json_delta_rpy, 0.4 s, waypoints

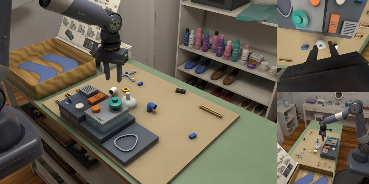R 493 -77 176, 0 0 -100, -42 91 0, 38. Base. Camera -69 -800 716, 58 60 -56, 71 -70 -2

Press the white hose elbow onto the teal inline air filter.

{"arm": {"position": {"x": 74.9, "y": 93.8, "z": -89.2}, "rotation": {"roll": 0.1, "pitch": -0.3, "yaw": -7.3}}}
